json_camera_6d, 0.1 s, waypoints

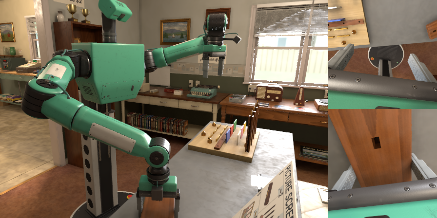R -17 327 705, 0 97 24, 100 2 -6, 100. L 214 -153 979, -1 97 26, -68 18 -71, 110. Base. Camera 527, 1 -97 -25
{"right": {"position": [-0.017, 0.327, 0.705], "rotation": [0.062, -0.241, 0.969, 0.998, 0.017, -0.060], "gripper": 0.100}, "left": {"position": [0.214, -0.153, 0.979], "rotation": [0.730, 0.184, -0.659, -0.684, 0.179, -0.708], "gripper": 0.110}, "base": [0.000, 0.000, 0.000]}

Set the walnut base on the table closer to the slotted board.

{"right": {"position": [0.003, 0.281, 0.724], "rotation": [0.062, -0.247, 0.967, 0.998, 0.023, -0.059], "gripper": 0.090}, "left": {"position": [0.213, -0.154, 0.981], "rotation": [0.730, 0.180, -0.660, -0.684, 0.177, -0.708], "gripper": 0.110}, "base": [0.000, 0.000, 0.000]}
